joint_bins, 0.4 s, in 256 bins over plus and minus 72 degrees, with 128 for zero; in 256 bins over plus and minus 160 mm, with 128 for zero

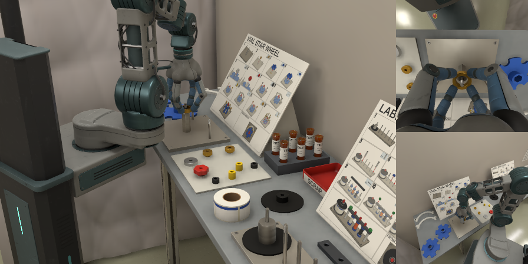R joints 75 -94 -7 131 0 56 2, 349 -76 99, 0 0 -100, 96 29 0, 38, tips 0 -28 156, 28 0 156, 0 28 156, -28 0 156. Torso joints 574. Base. Camera -757 -1177 687, 66 63 -40, 68 -73 -4

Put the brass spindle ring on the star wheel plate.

128 128 129 129 128 125 128 36 128 128 128 128 128 128 128 128 128 128 128 128 128 128 128 128
